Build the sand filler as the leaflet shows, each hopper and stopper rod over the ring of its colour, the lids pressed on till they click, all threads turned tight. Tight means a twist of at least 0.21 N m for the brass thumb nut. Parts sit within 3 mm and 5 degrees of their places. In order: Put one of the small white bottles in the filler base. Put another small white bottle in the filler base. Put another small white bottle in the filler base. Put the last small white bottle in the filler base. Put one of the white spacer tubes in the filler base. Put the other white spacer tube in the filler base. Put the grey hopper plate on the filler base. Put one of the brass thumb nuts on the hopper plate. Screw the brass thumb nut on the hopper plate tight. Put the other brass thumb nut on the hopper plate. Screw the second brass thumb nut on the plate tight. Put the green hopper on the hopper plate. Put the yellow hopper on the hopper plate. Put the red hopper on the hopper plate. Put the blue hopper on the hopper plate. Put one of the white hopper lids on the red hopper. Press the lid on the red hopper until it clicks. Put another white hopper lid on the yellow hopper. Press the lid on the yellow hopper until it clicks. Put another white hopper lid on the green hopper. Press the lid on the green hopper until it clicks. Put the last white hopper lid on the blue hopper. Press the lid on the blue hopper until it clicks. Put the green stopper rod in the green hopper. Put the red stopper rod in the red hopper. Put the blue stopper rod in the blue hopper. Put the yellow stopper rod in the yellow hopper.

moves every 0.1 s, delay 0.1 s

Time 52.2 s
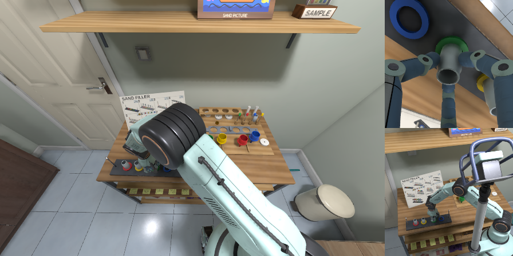C551 R443678327505599510401507487028t500479647i519511646m480511647e489552286 E500550

Rt500494500i505503500m495503500
Rm498502500
hold
hold
R500491500
R500480500
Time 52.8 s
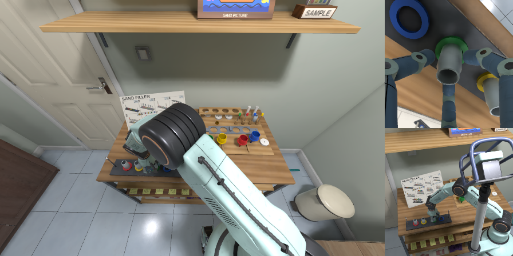C551 R443678327505599510401507487041t500472647i524514646m475514647e489552286 E500550

R502470501
R506468504t500498500i502501500m499501500
R515475511
R527485518500500500500
R539491527501500501500
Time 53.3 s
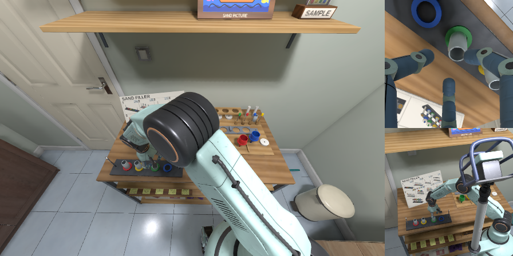C551 R446664329505599510401507487043t500470647i526515646m475515647e495543284 E500550

R547494533
R551495536501500501500
R552494536
R552494536502501500500
R552494536502501500500
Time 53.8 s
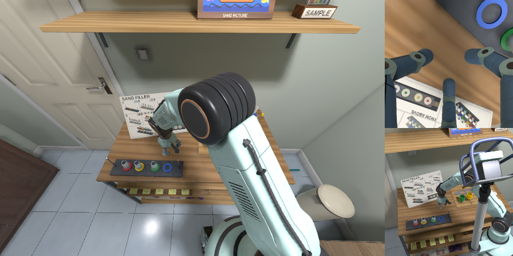C551 R471660346503599511401504486045t500470647i526515646m474515647e510538291 E500550

R552494536502500501500
R552494537
R553494537501500501500
R552494537501500501500
R552494537502500501500
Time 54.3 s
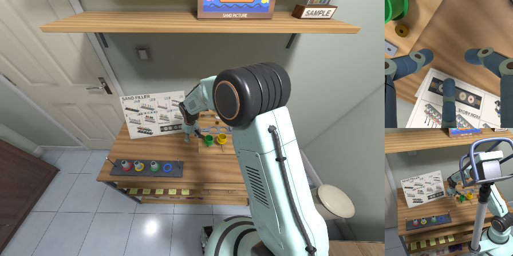C551 R499657366501599513401503487045t500470647i526515646m474515647e526536298 E500550

R553494537
R551494536502500500500
R551494535
R552494536502501501500
R551495536
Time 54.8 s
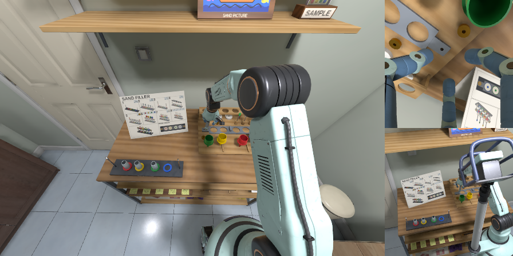C551 R528653386500599516401502487045t500470647i526515646m474515647e540541306 E500550

R552494537502500501500
R552494537
R551494536502500501500
R551494536
R549494534502500501500
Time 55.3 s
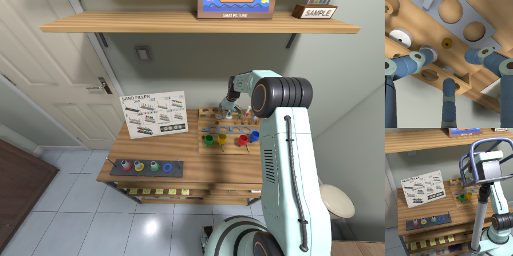C551 R556650406497598518401499487045t500470647i526515646m474515647e554552315 E500550

R545496531
R534496524
R522497517
R510498509
R503500503501501500500
